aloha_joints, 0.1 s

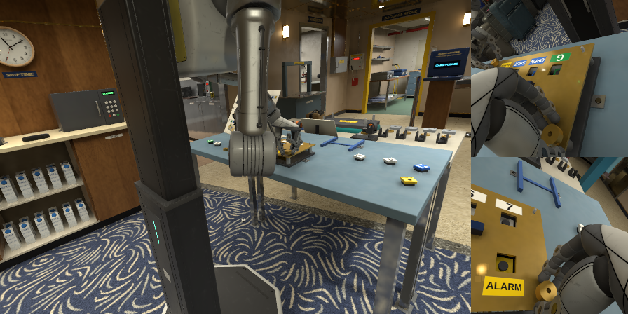R joints -16 11 -53 121 -42 -92 71, 338 -117 914, 0 -1 -100, 88 -48 1, 21, tips 15 31 134, 26 69 136, 5 68 135, -11 46 60. L joints 50 47 -71 96 103 -71 -89, 499 177 914, -1 1 -100, 73 69 0, 29, tips 15 -28 134, 26 -73 136, 6 -74 135, -11 -45 64. Torso joints 917. Base. Camera -352 -622 1196, 61 72 -33, 74 -66 -9
[0.875, 0.817, -1.241, 1.668, 1.796, -1.247, -1.552, 0.28, 0.015, -0.028, 0.134, 0.026, -0.073, 0.136, 0.006, -0.074, 0.135, -0.011, -0.045, 0.064, -0.278, 0.184, -0.924, 2.120, -0.731, -1.612, 1.234, 0.21, 0.015, 0.031, 0.134, 0.026, 0.069, 0.136, 0.005, 0.068, 0.135, -0.011, 0.046, 0.060, 0.917, 0.000, 0.000, 0.000]

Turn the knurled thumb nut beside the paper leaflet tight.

[0.754, 0.937, -1.196, 1.833, 1.634, -0.913, -1.050, 0.30, 0.015, -0.027, 0.134, 0.026, -0.074, 0.136, 0.007, -0.074, 0.135, -0.011, -0.044, 0.070, -0.221, 0.424, -0.975, 2.240, -0.483, -1.392, 0.974, 0.32, 0.014, 0.026, 0.134, 0.026, 0.075, 0.135, 0.006, 0.076, 0.134, -0.011, 0.044, 0.066, 0.917, 0.000, 0.000, 0.000]
